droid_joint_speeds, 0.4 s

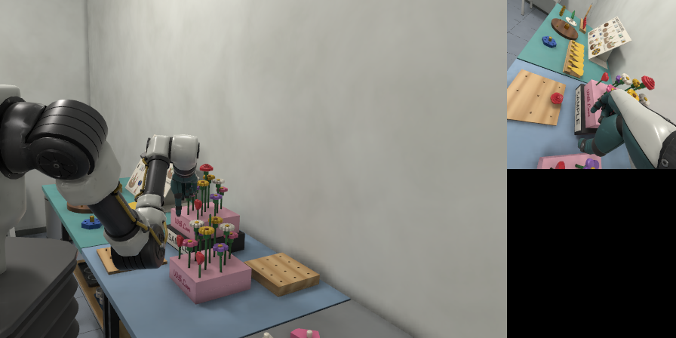R joints 34 10 98 15 -94 -6, 575 -270 187, -1 0 -100, 99 16 -1, 36, tips 15 11 125, 15 81 125, 6 44 74, -10 40 66, -21 39 59. Torso joints 362. Base. Camera -632 -452 587, 98 -3 -22, -2 -100 5

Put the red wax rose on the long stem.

[0.21, -0.37, -0.75, -0.13, 0.47, -0.45, 0.62, 0.000, 0.000, 0.000, 0.000, 0.000, 0.000, 0.000, 0.000, 0.000, 0.000, 0.000, 0.000, 0.000, 0.000, 0.000, 0.000, 0.000, 0.000, 0.000]
